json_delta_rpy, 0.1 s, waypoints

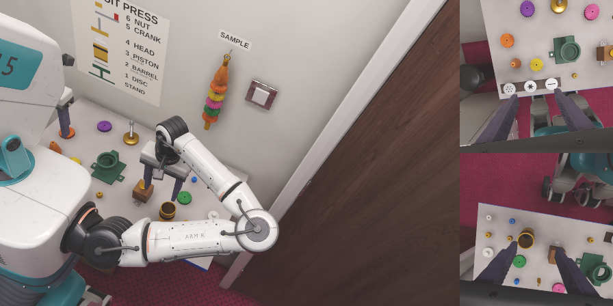R 300 -249 207, -1 1 -100, 0 100 1, 74. L 322 110 241, 0 0 -100, 0 -100 0, 70. Base. Camera -226 -420 1091, 65 3 -76, 33 -91 24

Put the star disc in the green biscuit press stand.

{"right": {"position": {"x": 7.2, "y": -13.8, "z": -24.8}, "rotation": {"roll": -0.3, "pitch": -0.3, "yaw": 0.0}}, "left": {"position": {"x": -7.1, "y": 6.1, "z": -27.5}, "rotation": {"roll": -0.2, "pitch": -0.1, "yaw": 0.0}}, "base": {"forward": 0.3, "left": 0.0, "turn_left": 0.0}}
